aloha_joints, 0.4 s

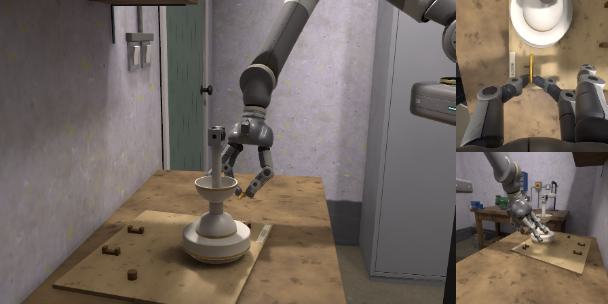R joints 52 52 31 111 -13 23 -1, 563 -132 115, 21 30 -93, 87 -50 4, 7, tips 0 -18 175, 30 100 175, 0 13 177, -30 100 174. Torso joints 916. Camera 856 937 482, -22 -94 -24, -97 23 1
[0.904, 0.905, 0.541, 1.940, -0.226, 0.406, -0.026, 0.05, 0.000, -0.018, 0.175, 0.030, 0.100, 0.175, 0.000, 0.013, 0.177, -0.030, 0.100, 0.174, 0.916]

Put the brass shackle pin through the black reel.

[0.875, 0.721, 0.608, 1.895, -0.204, 0.658, -0.027, 0.00, 0.000, -0.006, 0.170, 0.030, 0.107, 0.170, 0.000, -0.006, 0.169, -0.030, 0.096, 0.176, 0.916]
